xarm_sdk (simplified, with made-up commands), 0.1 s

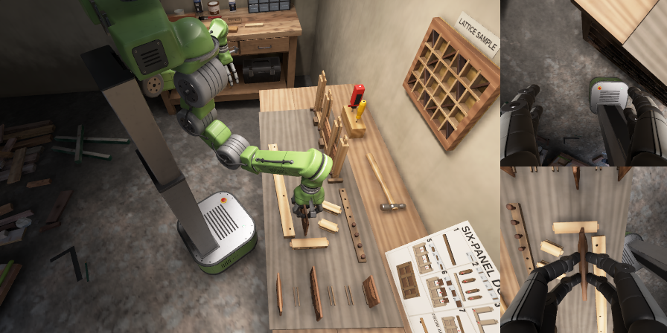R 211 -535 196, -1 0 -100, -82 57 0, 3, tips 19 -10 146, 18 9 146, -18 9 147, -18 -9 147. L 428 316 229, 0 0 -100, 0 -100 0, 126, tips 18 74 147, 18 -74 147, -18 -74 147, -18 74 147. Base. Camera -140 -798 989, 31 54 -78, 81 -58 -8
right.set_servo_cartesian([211.2, -534.5, 196.4, 179.8, -0.3, -125.0])
right.set_gripper_position(19)
right.move_thumb(18.6, -9.8, 146.3)
right.move_index(18.4, 9.0, 146.4)
right.move_middle(-18.4, 9.4, 146.6)
right.move_ring(-18.4, -9.3, 146.6)
left.set_servo_cartesian([428.3, 315.6, 228.8, -180.0, 0.2, 0.0])
left.set_gripper_position(850)
left.move_thumb(18.4, 74.0, 146.6)
left.move_index(18.4, -74.1, 146.5)
left.move_middle(-18.4, -74.1, 146.5)
left.move_ring(-18.4, 74.1, 146.5)
base.move(0.0, 0.0, 0.0)

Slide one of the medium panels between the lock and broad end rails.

right.set_servo_cartesian([209.1, -534.7, 197.0, 179.9, -0.2, -125.0])
right.set_gripper_position(0)
right.move_thumb(18.6, -0.3, 142.1)
right.move_index(18.4, -6.0, 139.4)
right.move_middle(-18.4, -5.6, 139.7)
right.move_ring(-18.4, 6.4, 139.4)
left.set_servo_cartesian([426.2, 315.5, 229.7, -180.0, 0.1, 0.0])
base.move(36.1, 29.1, 0.0)
